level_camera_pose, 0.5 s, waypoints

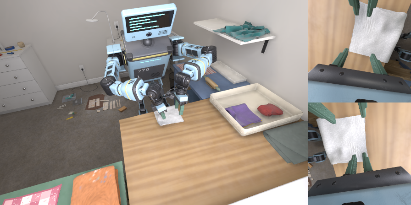R -1 663 686, 19 98 7, 34 0 -94, 18. L 100 662 730, -10 98 -15, -24 12 96, 66. Base. Camera 1488, -5 63 78, 100 8 0
R500666422519598507534500406018 L525665432490598485476512596066 B500500500

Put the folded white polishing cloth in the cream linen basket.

R498664425520598505541497409010 L524663443496596474477525594070
